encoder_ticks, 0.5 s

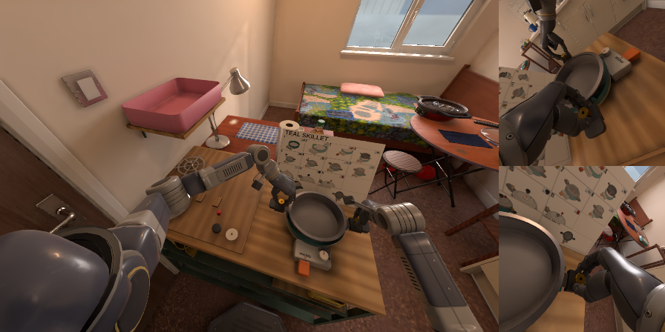R joints 61 40 -74 102 19 -80 38, 518 -270 104, 0 1 -100, 96 -26 -1, 17, tips 15 30 124, 24 61 125, 6 62 126, -10 42 56, -22 41 51. L joints 23 62 -73 68 87 -71 -55, 519 13 104, 0 1 -100, 1 100 1, 16, tips 16 -30 124, 24 -61 126, 6 -61 125, -10 -42 56, -22 -42 51. Torso joints 610. Base. Camera 112 23 675, 69 21 -69, 30 -96 0
2738,2508,1207,3209,2259,1132,2485,17,15,30,124,24,61,125,6,62,126,-10,42,56,-22,41,51,2310,2754,1215,2822,3040,1242,1422,16,16,-30,124,24,-61,126,6,-61,125,-10,-42,56,-22,-42,51,610,0,0,2048

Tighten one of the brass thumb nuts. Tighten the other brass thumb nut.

2496,2513,1321,3117,2051,841,2943,2,16,44,120,23,54,123,5,52,122,-10,43,55,-21,41,52,2110,2847,1255,2493,3164,971,885,1,14,-44,120,22,-52,123,6,-54,123,-11,-43,56,-21,-41,51,609,0,0,2048
